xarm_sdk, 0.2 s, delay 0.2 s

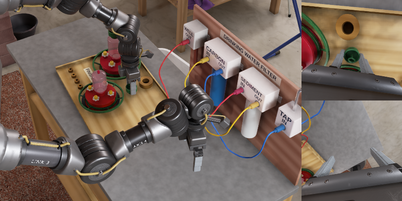R 647 -89 239, 0 0 -100, 0 -100 0, 110. L 543 436 36, 0 0 -100, 12 -99 0, 44. Camera 354 -1004 1388, 13 70 -70, 98 -18 0
right.set_servo_cartesian([646.6, -88.9, 238.5, 180.0, 0.0, 0.0])
right.set_gripper_position(850)
left.set_servo_cartesian([543.4, 435.7, 36.0, 179.8, -0.2, 7.0])
left.set_gripper_position(338)

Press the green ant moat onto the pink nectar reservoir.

right.set_servo_cartesian([646.5, -89.0, 238.6, 180.0, 0.0, 0.0])
left.set_servo_cartesian([538.7, 434.8, 63.4, 180.2, -0.1, 7.2])
left.set_gripper_position(263)
